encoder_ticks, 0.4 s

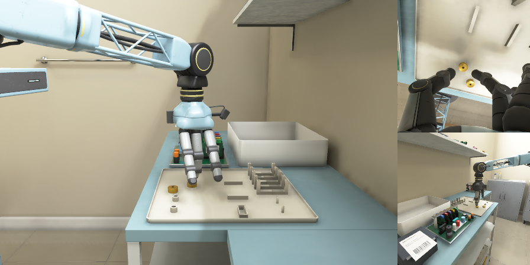R joints 51 89 80 104 89 -80 -60, 714 -29 59, 0 1 -100, 38 -93 -1, 36, tips 0 -31 176, 30 125 157, 0 29 178, -30 123 159. Torso joints 598. Camera 830 -856 321, -12 97 -20, 99 12 0
2633,3063,2957,3230,3055,1140,1370,36,0,-31,176,30,125,157,0,29,178,-30,123,159,598

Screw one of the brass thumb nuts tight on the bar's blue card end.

2630,3075,2945,3226,3041,1150,1372,36,0,-31,176,30,124,157,0,29,178,-30,125,157,589
